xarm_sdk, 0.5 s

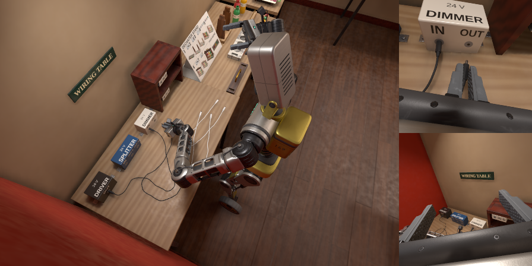R 340 -126 598, 72 69 -7, 70 -72 2, 110. L 555 156 63, 83 -5 -55, -7 -100 -1, 10. Base. Camera 27 625 1239, 24 -40 -88, -85 -53 1
right.set_servo_cartesian([340.3, -126.2, 597.7, 163.4, -85.8, 60.6])
right.set_gripper_position(850)
left.set_servo_cartesian([555.3, 156.3, 62.5, -178.9, -56.7, -4.8])
left.set_gripper_position(80)
base.move(0.0, 0.0, 0.0)

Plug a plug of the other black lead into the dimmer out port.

left.set_servo_cartesian([599.2, 143.1, 44.0, -180.1, -53.2, 7.1])
left.set_gripper_position(1)
base.move(0.1, 0.0, 0.0)
